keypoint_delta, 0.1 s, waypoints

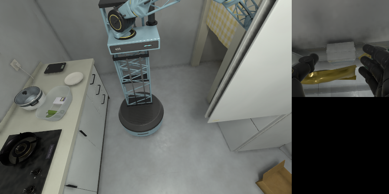R 606 604 572, 5 74 -67, -99 10 3, 97, tips 0 -63 176, 30 58 178, 0 58 178, -30 58 178. Camera 976, -6 78 62, 100 8 0

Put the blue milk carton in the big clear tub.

R499507494497499500506499498t500503500i500499499m500499499r500499499
